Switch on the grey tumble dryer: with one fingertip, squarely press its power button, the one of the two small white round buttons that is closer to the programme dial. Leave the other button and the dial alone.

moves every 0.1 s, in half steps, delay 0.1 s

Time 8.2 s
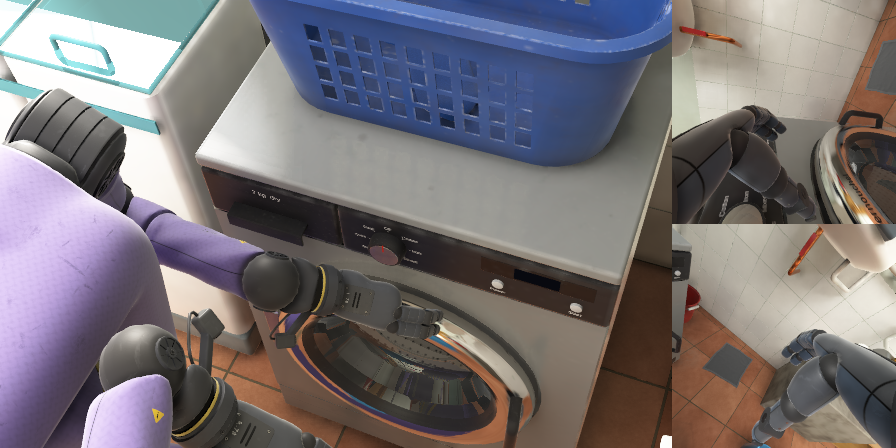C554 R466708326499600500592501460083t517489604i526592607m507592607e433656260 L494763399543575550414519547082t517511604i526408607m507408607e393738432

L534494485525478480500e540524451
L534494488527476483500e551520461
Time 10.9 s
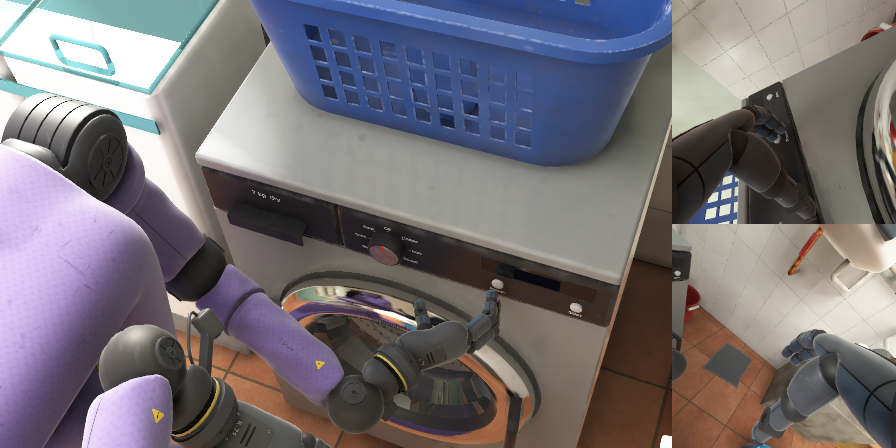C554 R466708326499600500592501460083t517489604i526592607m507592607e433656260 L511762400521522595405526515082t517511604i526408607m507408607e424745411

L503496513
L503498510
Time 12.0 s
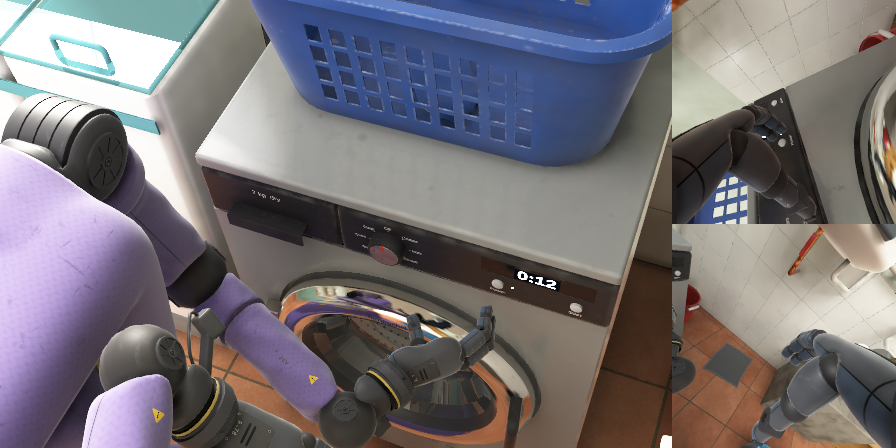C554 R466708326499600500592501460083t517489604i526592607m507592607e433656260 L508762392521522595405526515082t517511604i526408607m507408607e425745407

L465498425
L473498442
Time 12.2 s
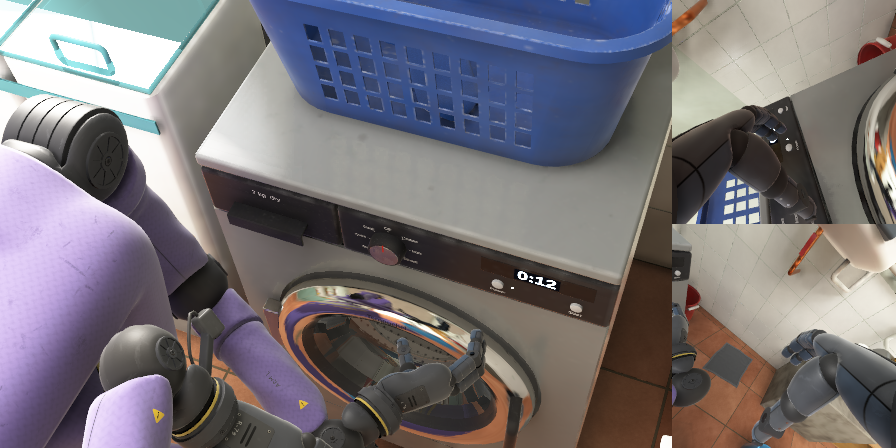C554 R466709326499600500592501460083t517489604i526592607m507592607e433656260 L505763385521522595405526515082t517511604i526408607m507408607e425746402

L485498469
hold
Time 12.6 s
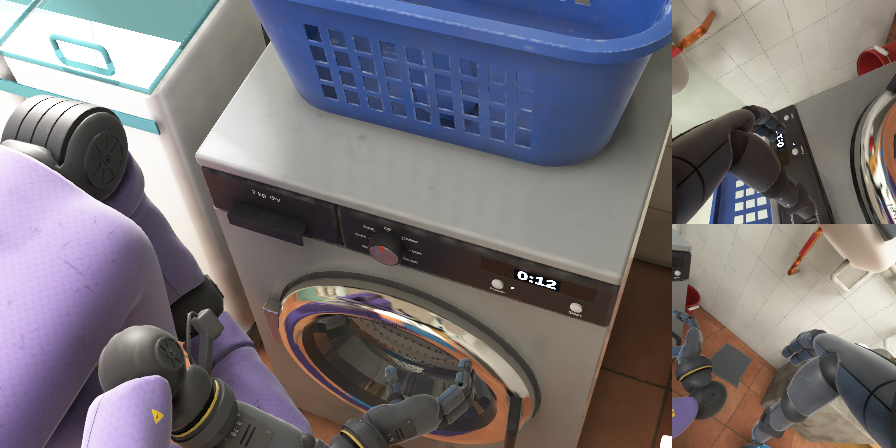C554 R466708326499600500592501460083t517489604i526592607m507592607e433656260 L501762375521522595405526514082t517511604i526408607m507408607e424746396

hold
hold
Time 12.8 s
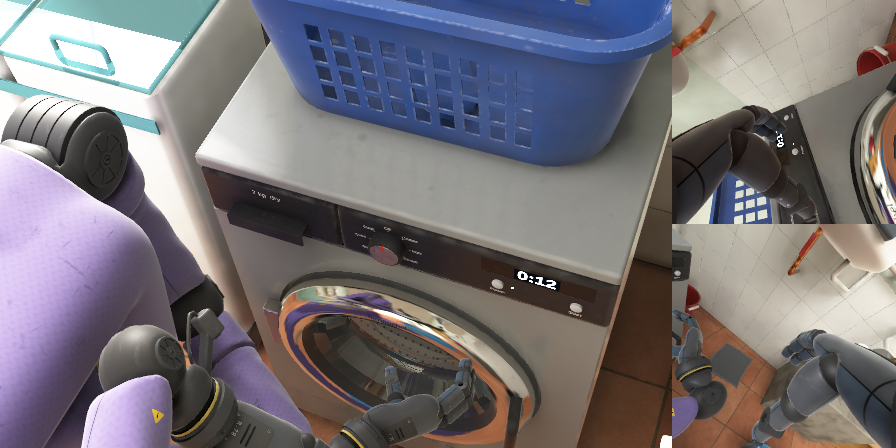C554 R466708326499600500592501460083t517489604i526592607m507592607e433656260 L501762375521522595405526514082t517511604i526408607m507408607e424746396

hold
hold
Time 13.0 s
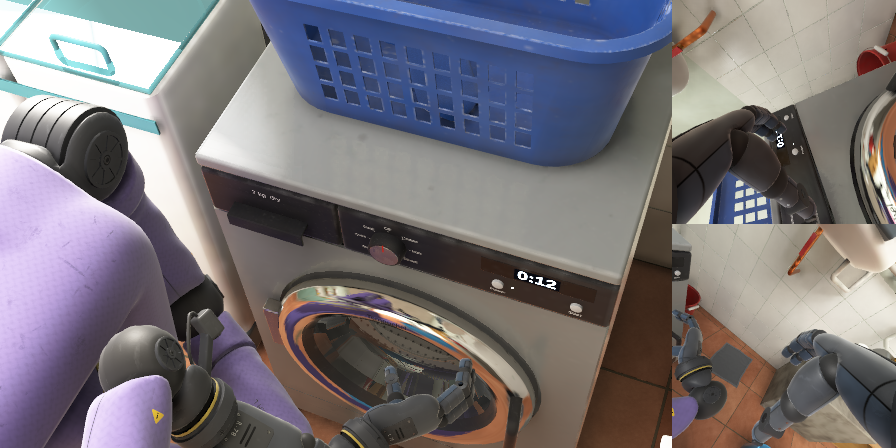C554 R466708326499600500592501460083t517489604i526592607m507592607e433656260 L501762375521522595405526515082t517511604i526408607m507408607e424746396

hold
hold
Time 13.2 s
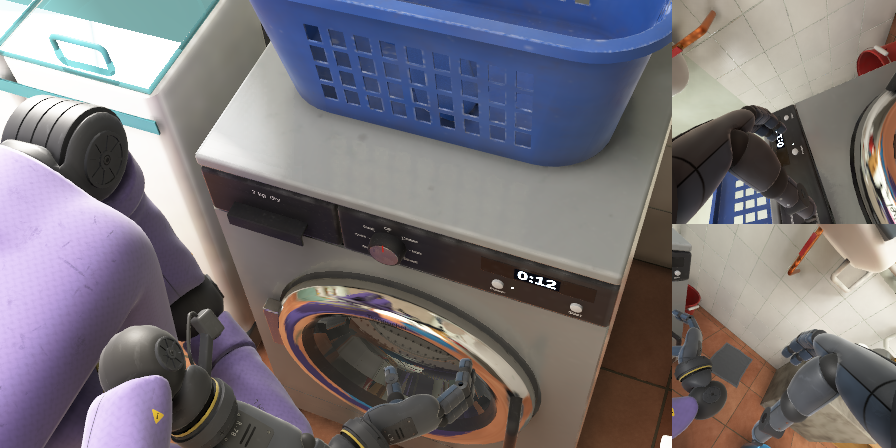C554 R466708326499600500592501460083t517489604i526592607m507592607e433656260 L501762375521522595405526515082t517511604i526408607m507408607e424746396

done
